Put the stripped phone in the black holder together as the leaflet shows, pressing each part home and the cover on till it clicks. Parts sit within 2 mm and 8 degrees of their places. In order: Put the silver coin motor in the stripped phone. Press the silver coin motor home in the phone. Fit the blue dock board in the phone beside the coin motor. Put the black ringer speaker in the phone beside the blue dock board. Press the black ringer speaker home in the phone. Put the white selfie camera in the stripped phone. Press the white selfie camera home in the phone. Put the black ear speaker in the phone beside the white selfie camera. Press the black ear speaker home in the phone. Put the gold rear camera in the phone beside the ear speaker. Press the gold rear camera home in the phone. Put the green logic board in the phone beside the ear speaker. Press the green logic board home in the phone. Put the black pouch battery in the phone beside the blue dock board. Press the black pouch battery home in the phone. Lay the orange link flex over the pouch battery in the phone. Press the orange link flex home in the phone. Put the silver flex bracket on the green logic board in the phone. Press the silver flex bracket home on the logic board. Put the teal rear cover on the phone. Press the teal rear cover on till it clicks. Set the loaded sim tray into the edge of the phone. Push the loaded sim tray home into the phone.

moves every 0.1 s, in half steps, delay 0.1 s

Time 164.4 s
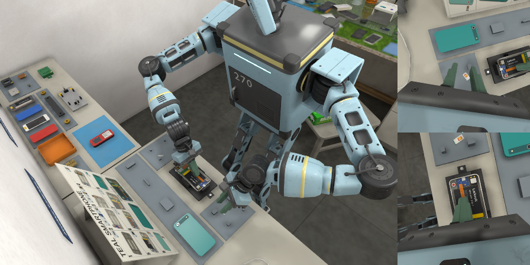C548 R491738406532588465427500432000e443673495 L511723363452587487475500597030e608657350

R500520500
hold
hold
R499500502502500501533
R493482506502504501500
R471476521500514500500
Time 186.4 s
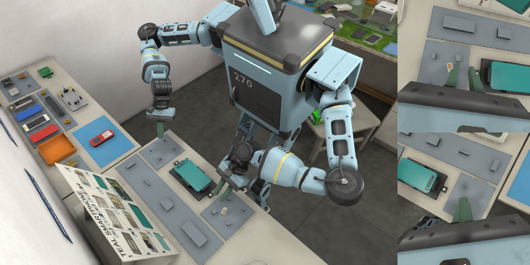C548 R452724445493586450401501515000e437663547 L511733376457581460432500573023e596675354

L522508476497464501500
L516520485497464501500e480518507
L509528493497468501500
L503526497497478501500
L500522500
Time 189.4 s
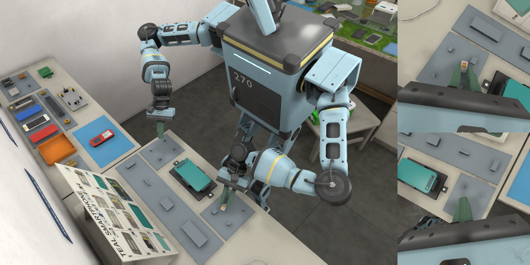C548 R452724445493586450401501515000e437663547 L515734375470579446413500550014e588679356

L463494591500512500500e421510523
L461500598500514500500e403488525
L461498598500514500500e392466530
L464502595500514500500e391458538
L462500595502514501500e392452547
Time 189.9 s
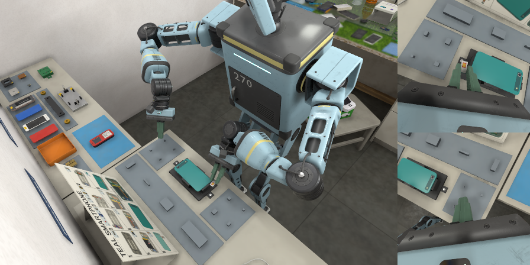C548 R452725445493586450401501515000e437663547 L504732400463579450420501560014e562674364

L461500597502514501500e394448558
L462504590501512498500e411464565
L460510583501512498500e434492562
L463518565500514500500e458510548
L467522541500514500500e476514529
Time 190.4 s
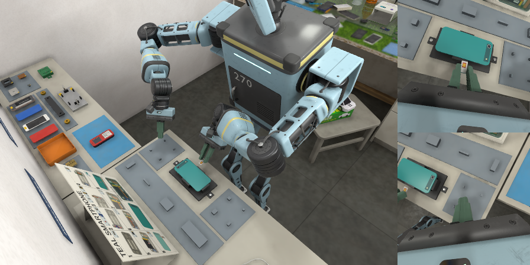C548 R452725445493586450401501515000e437663547 L493734424458579455428501570014e540668380

L474518518502512501500e491506514
L482512502
L489504496499502502500
hold
hold
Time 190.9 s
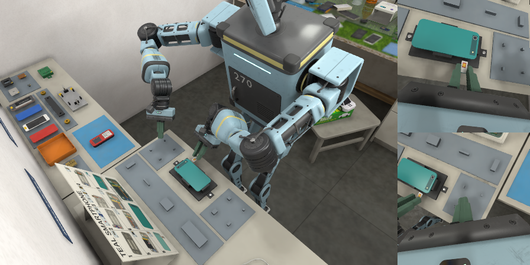C548 R452724445493586450401501515000e437663547 L488737427454579458433500574014e539669382

hold
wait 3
L498500493
L496502488500498500500
L495502490500496500500
L496500494
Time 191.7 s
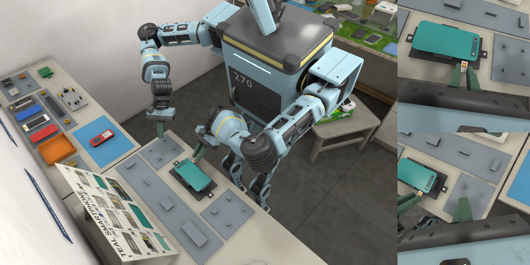C548 R452725445493586450401501515000e437663547 L487737425455578458432500574014e539669381

L493500495500498500500
L494500493
hold
hold
L494500493
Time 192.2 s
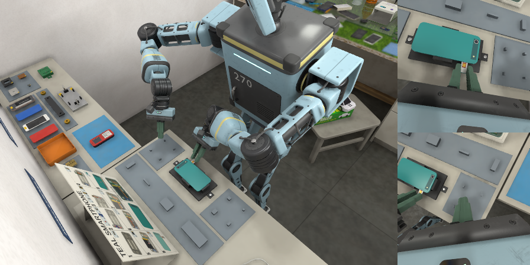C548 R452725445493586450401501515000e437663547 L486737424455579458431500573014e540669381

L491500490
L491500490
L493500491
L496500494
hold
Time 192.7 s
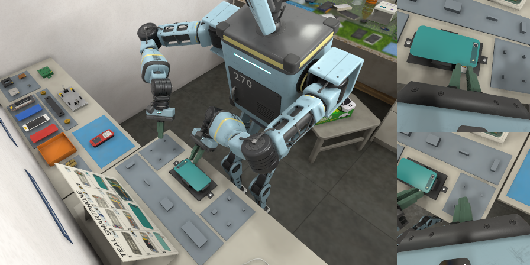C548 R452725445493586450401501515000e437663547 L484737422455579458431500573014e540669380

hold
L501500498500500500510
L501500498500500500508
L500500500
hold
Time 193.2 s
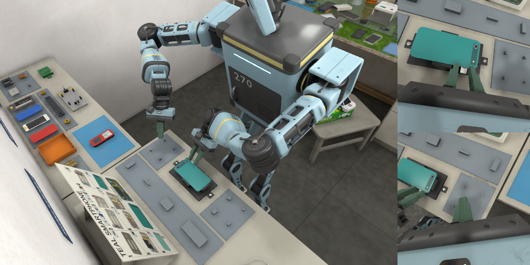C548 R452725445493586450401501515000e437663547 L484737422455579458431500573022e540669380

L501500503
L506500507
L513502511503500499500
L513502511510500491500
L508504507515500482500
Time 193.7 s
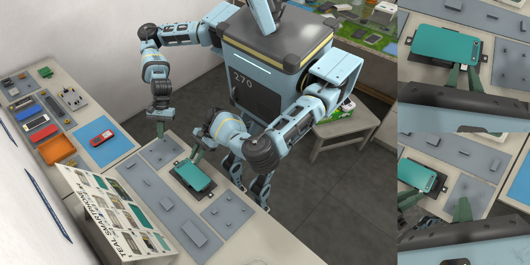C548 R452725445493586450401501515000e437663547 L486738424457581460431500573022e541669380

L505506504519500477500
L507508505523502474500
L509508505523502474500
L508506507522502476500e508496490
L506506507520500480500e507496494
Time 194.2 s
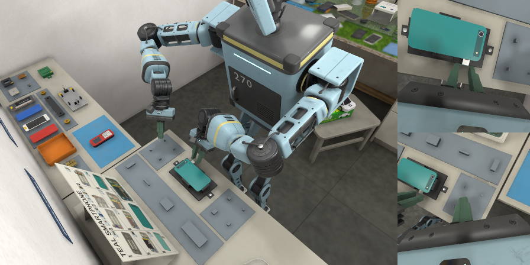C548 R452725445493586450401501515000e437663547 L488739426477595479432500574022e543669376

L504504506517500483500e506502496
L505504504
L504502501503500497500
L500500500
hold
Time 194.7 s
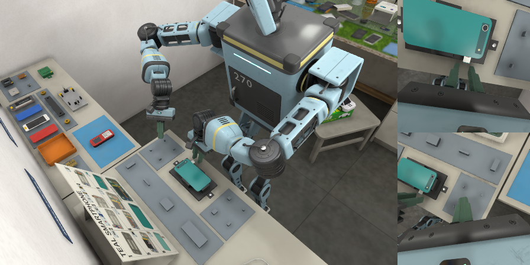C548 R452725445493586450401501515000e437663547 L489740426485598487432499574022e544669376

L499500502500500500478
hold
L500500500
hold
hold
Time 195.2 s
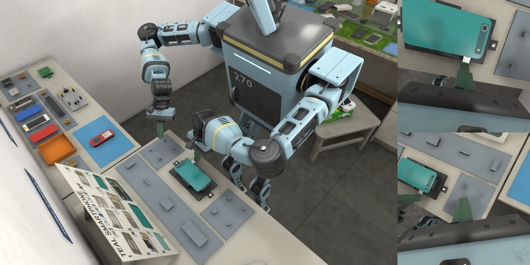C548 R452725445493586450401501515000e437663547 L489740426485598487432499574000e544669376

L496500494
L489500489
L484500485
L484500485
L484500485
L485500488498500499500
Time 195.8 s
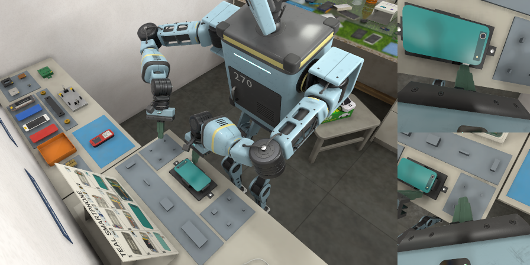C548 R452725445493586450401501515000e437663547 L486740423485598487432499574000e544669376

L486502486
L483500483
L483500483
hold
hold
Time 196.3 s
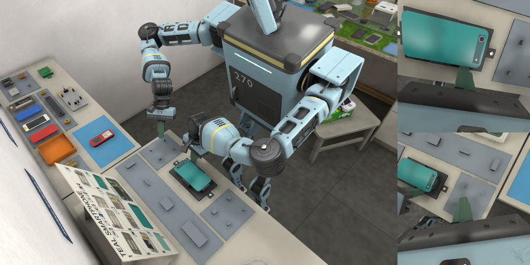C548 R452724445493586450401501515000e437663547 L485740423487598488433500574000e544669376

L489500489
L496498494495500507500
L501496498491500512500
L504494501485500516500
L506494507481500521500
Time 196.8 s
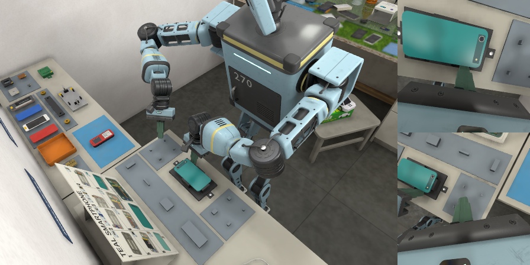C548 R451725445493586450401501515000e437663547 L485740423482597484433500574000e544669376

L509496510481500523500
L510498508481500523500e487498512
L510496508481500523500
L509496510482500519500
L507496509486500514500
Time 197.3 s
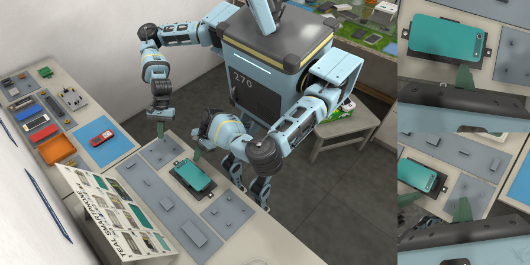C548 R452725445493586450401501515000e437663547 L488739425463587467433500574000e541669379

L505498504493500508500
hold
hold
hold
hold
hold
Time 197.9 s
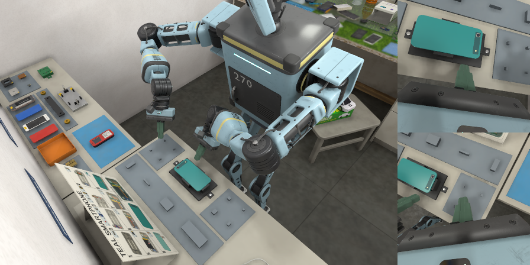C548 R452725445493586450401501515000e437663547 L489739426459583462433500574000e540669380

hold
R500500500500500500540 L508486501501500498540
R500500500500500500540 L518470503501500496540
R500500500500500500540 L530454494503498497540
R500500500500500500540 L538444484504498495540
R500500500500500500539 L534446477504500495539e524460466
L529456479504500495500
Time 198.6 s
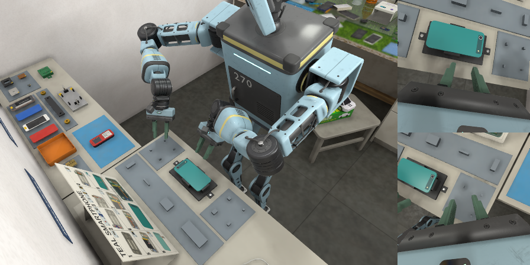C548 R452725445493586450401501515052e437663547 L496728424461585464432500574052e545662373

R500500500 L521468484
L512478490501500496500
L507490494
hold
hold
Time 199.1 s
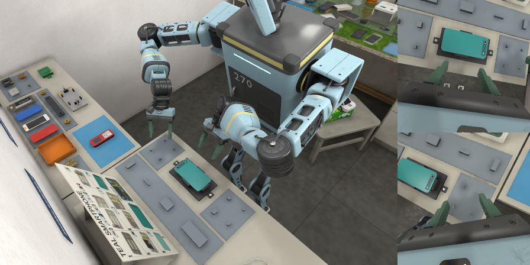C548 R452725445493586450401501515070e437663547 L500721421464587466432500574070e548659370

hold
hold
hold
hold
hold
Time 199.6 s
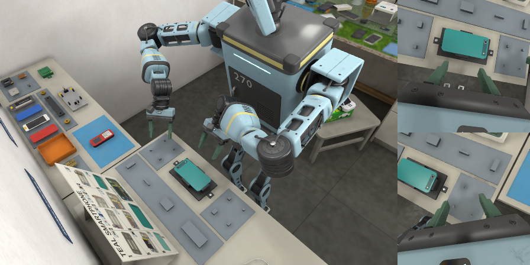C548 R452725445493586450401501515070e437663547 L500721421464587466432500574070e548659370

hold
hold
hold
hold
hold
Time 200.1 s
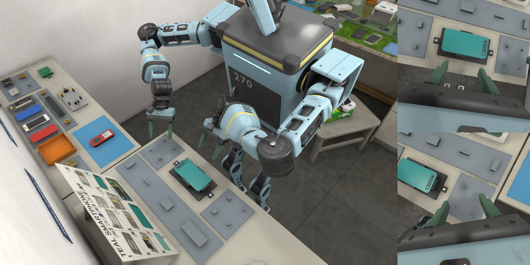C548 R452725445493586450401501515070e437663547 L500721421464587466432500574070e548659370

done
